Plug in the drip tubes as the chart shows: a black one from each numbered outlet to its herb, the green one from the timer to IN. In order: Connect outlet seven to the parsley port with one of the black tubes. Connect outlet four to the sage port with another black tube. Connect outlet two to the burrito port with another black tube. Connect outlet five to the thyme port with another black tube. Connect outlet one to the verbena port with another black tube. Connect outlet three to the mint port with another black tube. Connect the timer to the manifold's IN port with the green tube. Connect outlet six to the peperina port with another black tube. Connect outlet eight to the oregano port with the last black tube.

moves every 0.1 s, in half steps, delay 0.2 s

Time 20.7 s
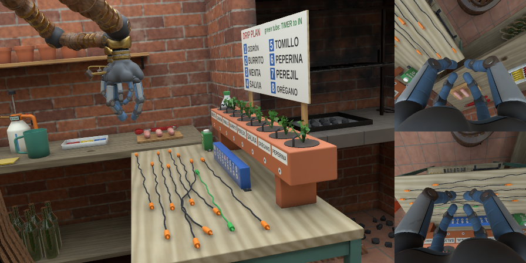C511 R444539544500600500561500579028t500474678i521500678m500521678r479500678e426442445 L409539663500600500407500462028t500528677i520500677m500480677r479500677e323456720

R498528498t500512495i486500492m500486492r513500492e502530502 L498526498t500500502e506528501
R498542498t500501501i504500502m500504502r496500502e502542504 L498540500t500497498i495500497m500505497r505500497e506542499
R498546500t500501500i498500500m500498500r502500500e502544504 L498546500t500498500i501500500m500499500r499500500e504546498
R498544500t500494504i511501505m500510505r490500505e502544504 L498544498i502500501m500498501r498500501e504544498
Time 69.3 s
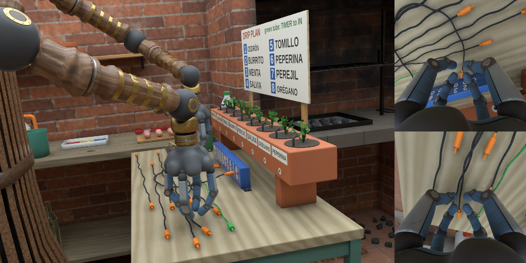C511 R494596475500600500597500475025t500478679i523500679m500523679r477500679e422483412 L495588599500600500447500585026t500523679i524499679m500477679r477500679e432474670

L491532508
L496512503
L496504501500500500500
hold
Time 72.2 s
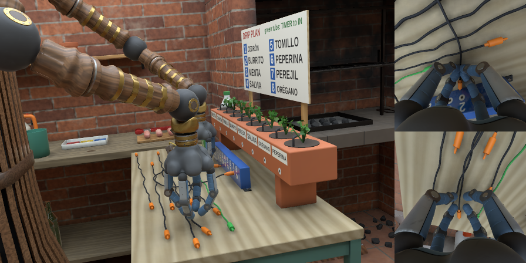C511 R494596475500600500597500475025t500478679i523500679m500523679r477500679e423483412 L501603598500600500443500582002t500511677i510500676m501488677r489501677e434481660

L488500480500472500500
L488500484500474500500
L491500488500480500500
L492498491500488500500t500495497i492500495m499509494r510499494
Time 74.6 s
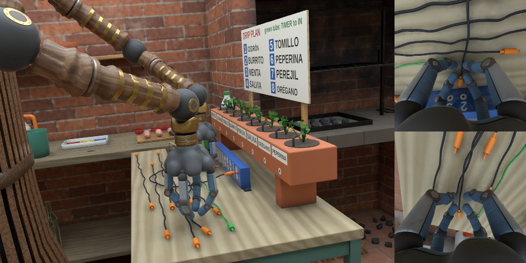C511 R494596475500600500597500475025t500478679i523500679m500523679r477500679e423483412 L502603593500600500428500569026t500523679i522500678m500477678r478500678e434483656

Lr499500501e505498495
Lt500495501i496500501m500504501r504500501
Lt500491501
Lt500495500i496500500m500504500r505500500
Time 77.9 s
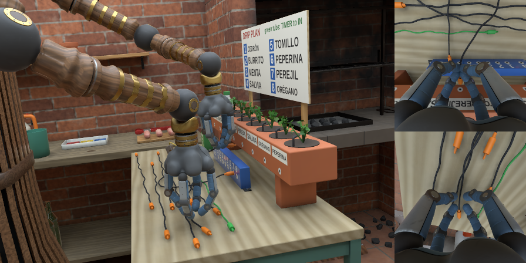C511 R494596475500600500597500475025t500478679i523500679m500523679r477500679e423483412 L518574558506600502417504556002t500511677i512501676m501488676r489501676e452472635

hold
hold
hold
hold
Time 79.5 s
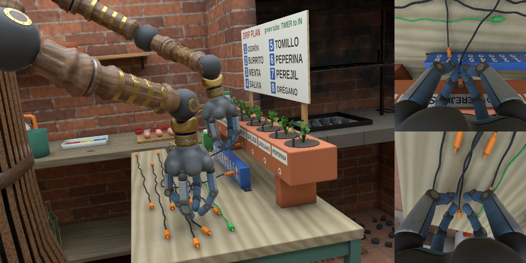C511 R494596475500600500597500475025t500478679i523500679m500523679r477500679e423483412 L525575558515599503418510556002t500510677i512501676m502489676r489501676e452472634

L514496507502500489500t500482488i474499482m498525482r525499482
L516498509502500489500t500479485i470499478m498528479r528498479
L520498508502500489500t500476483i467499475m498531476r532498476
L522498510501500487500t500475481i465499472m498532474r533498473e505492497
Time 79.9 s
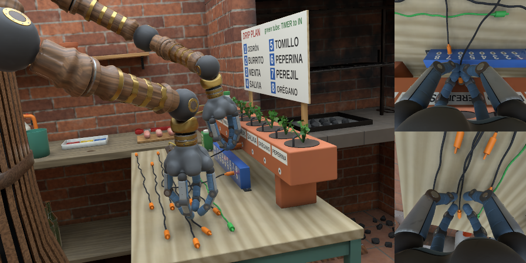C511 R494596475500600500597500475025t500478679i523500679m500523679r477500679e423483412 L527575559520598504419515557002t500511678i512501677m502490676r490502676e451473634

L525496511502500489500m497531475r533498474e505492497
L525496513502498491500e505496495
Lt500474482i466498473m496529476r531497475
Lt500477485i470497478m496524481r527497480
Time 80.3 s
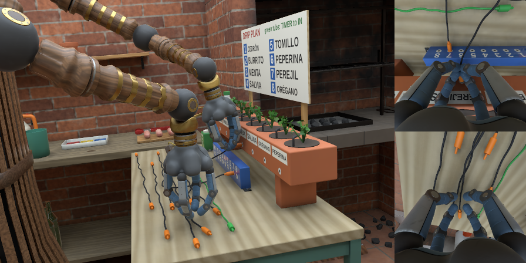C511 R494596475500600500597500475025t500478679i523500679m500523679r477500679e423483412 L528576558525597505420518557001t500513678i513503677m504492674r491503675e452472634

Lt500481488i475497483m496519486r522497485
Lt500484491i480497487m496514490r517497489
Lt500488493i485497491m495509494r511497493
Lt500492496i491496495m495504498r506496497
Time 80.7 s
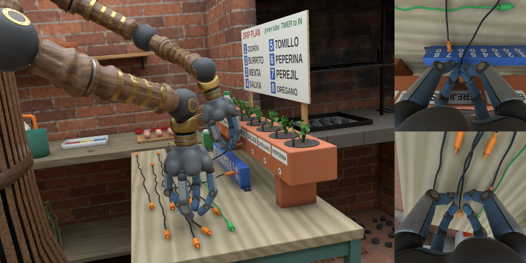C511 R494596475500600500597500475025t500478679i523500679m500523679r477500679e423483413 L528576558526597505420518557001t500513678i513504677m505492674r491504675e452472634

Lt500495498i495496498m495499501r501496500
Li495496497
Lt500494497i492495496m494499501r502496499
L515494511t500492496i490495494m494500500r504495498
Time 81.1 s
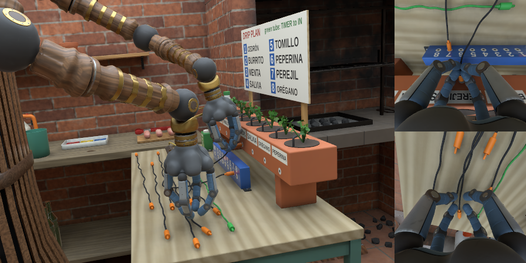C511 R494596475500600500597500475025t500478679i523500679m500523679r477500679e423483413 L528576559526596505420518557002t500515679i517505679m506493674r490505676e452472634

L508494511i488496494m494502500r505495498
L502494510t500490495i487496493m494503499r506495497
L498492509i486496493m494504498r508496496
L497490507t500489494i485496492m495505497r509496495
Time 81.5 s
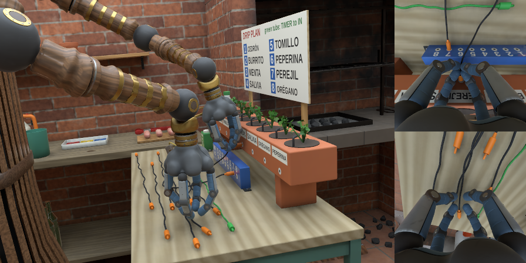C511 R494596475500600500597500475025t500478679i523500679m500523679r477500679e423483413 L528575559526596505420519556002t500514679i516504679m505492675r489504676e451472635

L502490508t500491495i487497493m495504497r508497495
L509492506t500494497i492497496m495500500r504497498
L516494507500500498500
L518494508m495502500r505497498
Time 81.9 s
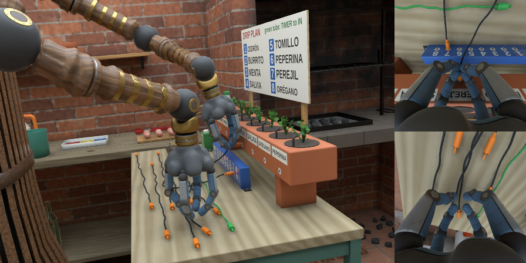C511 R494596475500600500597500475025t500478679i523500679m500523679r477500679e423483412 L528574560526596505420519556001t500513679i515503679m505492675r489503676e451472637

L519496510t500494497i492497496m495500501r503497499
L518498508
Lm495500500r503496498
hold
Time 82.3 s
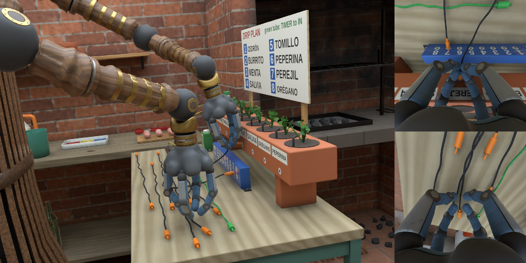C511 R494596475500600500597500475025t500478679i523500679m500523679r477500679e423483412 L529574560527596505420519556003t500514680i516503679m505491675r490504677e451472636

hold
L503494504r503496499
L496494503m496501500
L496496503t500496497i496497497m496498501r500496500
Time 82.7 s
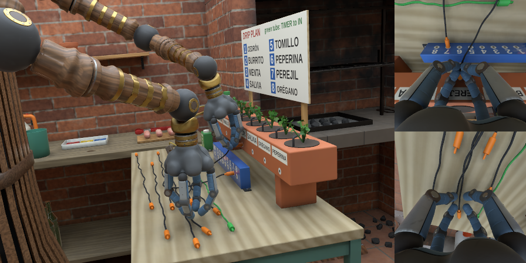C511 R494596475500600500597500475025t500478679i523500679m500523679r477500679e423483412 L529574560527596505420519556004t500514680i515503679m504490676r490504676e451472636

L496498503t500504498i503498499m497492502r493498501
Lt500508499i507498500m497488502r488498502
Lt500509500i507499501m497488503r488498503
Lt500506501m497489503r490498503
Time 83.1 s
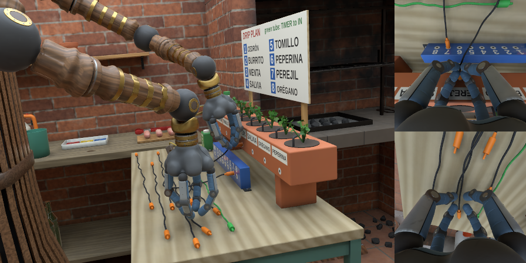C511 R494596475500600500597500475025t500478679i523500679m500523679r477500679e423483412 L529574560527596505420520556012t500517678i517501678m502485676r485502677e451472637

L496496503r496499501
L495486503i501500500m499497501
L488476501t500499500
L473468498499500504500m500501500r501500500e506484509
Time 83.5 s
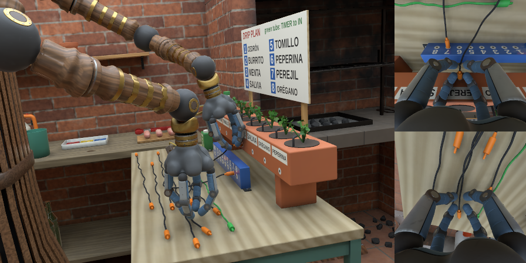C511 R494596475500600500597500475025t500478679i523500679m500523679r477500679e423483412 L529573560528596505420520556028t500523679i523500679m500475679r476500679e451472638

L458462493498500511500m500502500
L437466491496500519500
L420476488496498528500
L428486499495488526500e495506507
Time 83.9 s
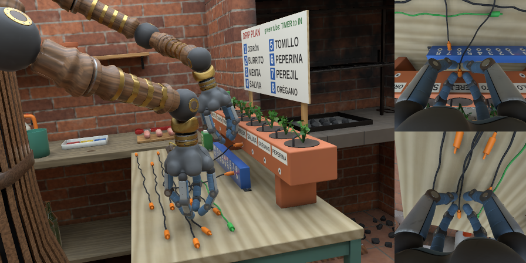C511 R494596475500600500597500475025t500478679i523500679m500523679r477500679e423483412 L519566559520598503419515556026t500522679i523500679m499477679r477500679e451470642

L445496512495478517500
L463504526498468511500
L473510536499460506500
L478514541499456504500
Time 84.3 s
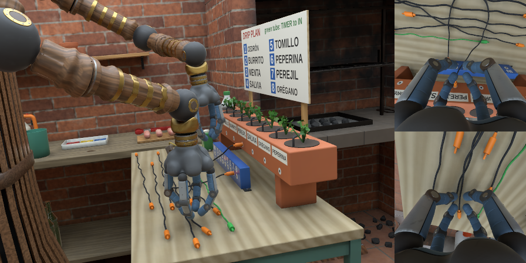C511 R494596475500600500597500475025t500478679i523500679m500523679r477500679e423483412 L507565560507600502410505542025t500522679i523500679m499477679r477500679e448473646

L480512541498454502500e475522519
L482512541498456502500e475520519
L482512541498456502500e473522518
L482514541498456502500
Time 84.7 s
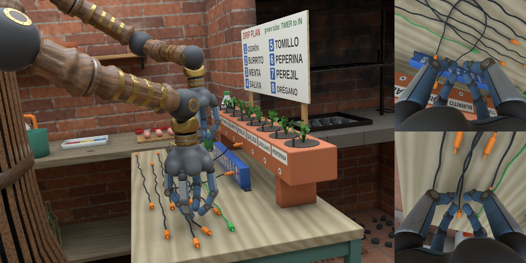C511 R494596475500600500597500475025t500478679i523500679m500523679r477500679e423483412 L503568569504600503400504509025t500522679i523500679m499477679r477500679e441478652

L482512543500456500500
L482512543500456500500
L482512543498456502500
L482512543498456502500e467522517
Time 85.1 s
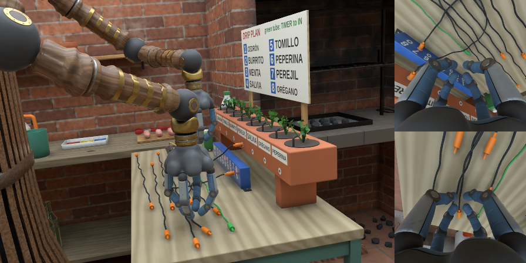C511 R494596475500600500597500475025t500478679i523500679m500523679r477500679e423483412 L500571578502600503403503475025t500522679i523500679m499477679r477500679e433485657

L484512542498456500500e467520517
L485512544498456500500e463522516
L485512546498456500500e460524515
L483516544500458500500
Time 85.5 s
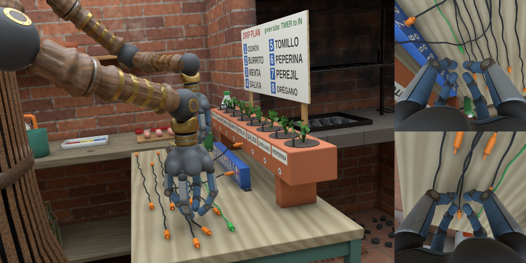C511 R494596475500600500597500475025t500478679i523500679m500523679r477500679e423483412 L496574587500600501417501444025t500522679i523500679m499477679r477500679e424490661

L483522544500462500500
L482540543500474500500
L482558541500486500500e468520505
L483570536500494500500e476516501
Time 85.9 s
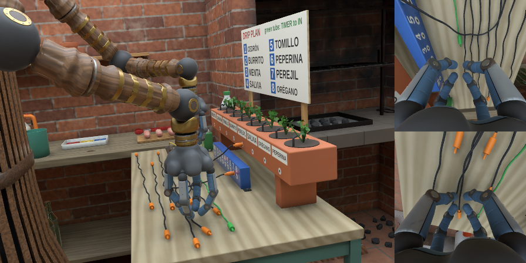C511 R494596475500600500597500475025t500478679i523500679m500523679r477500679e423483412 L493580597500600500436500423025t500522679i523500679m499477679r477500679e414496663

L486572530e480514494
L492554518e490510492
L493534508
L496516503
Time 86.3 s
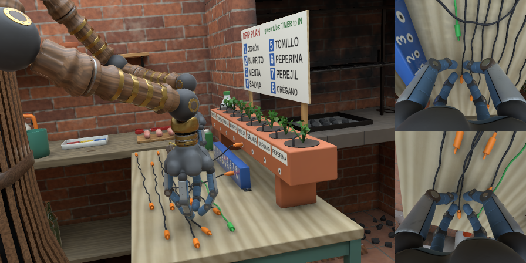C511 R494596475500600500597500475025t500478679i523500679m500523679r477500679e423483412 L491594603499600500438500422025t500522679i523500679m499477679r477500679e409499663

hold
hold
R502500489505500503500 L495498507
R508504478512500508500 L494500511500502498500
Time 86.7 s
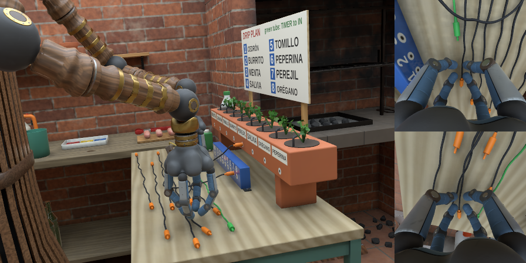C511 R494596475500600500597500475025t500478679i523500679m500523679r477500679e423483412 L491597603500600500438500422025t500522679i523500679m499477679r477500679e409500662

R514506468519500510500 L492502518
R515510466521500512500 L489504525500504500500
R511514475514500507500 L490506529
R504518491 L492508528500504500500
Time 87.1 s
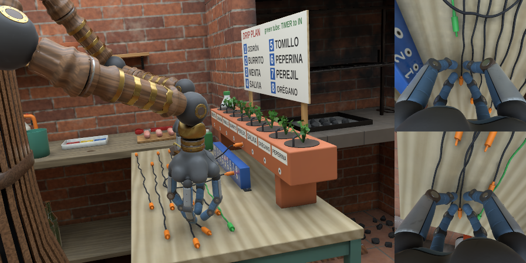C511 R497598469492599512596511476025t500478679i523500679m500523679r477500679e422482412 L489597607500600500436500423025t500522679i523500679m499477679r477500679e406500665

R498516500 L492510522
R496510503498500498500t500503500i497500500m500497500r502500500 L493510514
R496506503495500497500t500505500i495500500m500495500r504500500 L495512507e504498499
R496504503493500495500t500505500i495500500m500495500r504500500 L496514503e508496498
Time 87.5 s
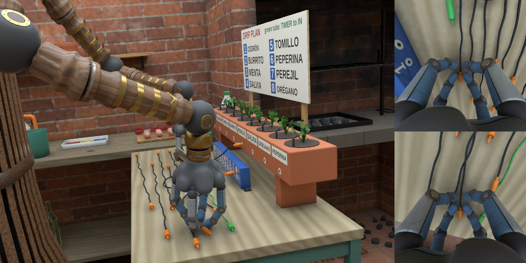C511 R498602468492599514596512476024t500478679i523500679m500522679r478500679e422484413 L488599611500600500435500424025t500522679i523500679m499477679r477500679e404500666

R495506505488500492500t500504500i495500500r504500501e509496502 L498512500
R495506505483500489500t500503498i497500498m500498499r502500499 L498510500
R496508503483500489500t500506497i492500496m500493496r507500496 L498508500
R498510502488500492500t500501500i499500500m500499500r502500500 L500506500
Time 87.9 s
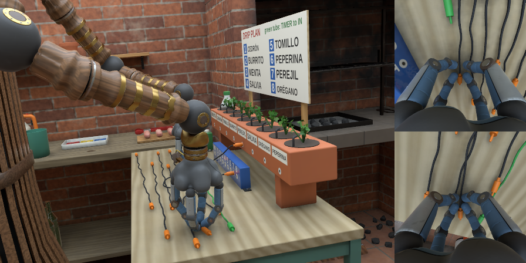C511 R497602468496600506597505475014t500483679i517500679m500517679r482500679e423483413 L488602611500600500435500424025t500522679i523500679m500477679r477500679e404500666

R502508500493500495500 Lt500501500
Rt500498501i502500502m500502502r498500502 Lt500497500i497500500m500503500r503500500
Rt500500501i499500500r500499500 Lt500495500i495500500m500505500r505500500
Rt500504498i494500497m500495497r506500497 L498506500m501505500r505500500
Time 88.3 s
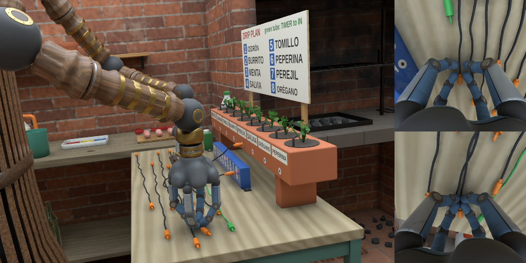C511 R497602469499600501597501475012t500484678i515500679m500515678r484500679e424483413 L488602611500600500435500424024t500522679i522500679m499478679r478500679e405500665

Rt500500501i499500499m500499499r501500499 Lt500495500i495500500m501505500r505500500
Rt500504498i495500497m500494497r506500497 Lt500498500r503500500
Rt500507496i491500495m500490495r510500495 Lt500496498i494500497m500506497r506500497
Rt500509495i488500493m500487493r512500493 Lt500492496i488500494m500512494r512500494
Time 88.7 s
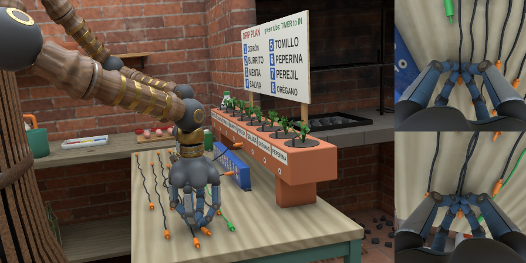C511 R497602469498600501597502475010t500484678i513500677m500513677r487500677e424483413 L488602611500600500435500424012t500516679i517500679m500484679r484500679e405500665

Lt500490495i486500492m500515492r515500492
Rm499490494 Lt500492496r513500493
hold
hold
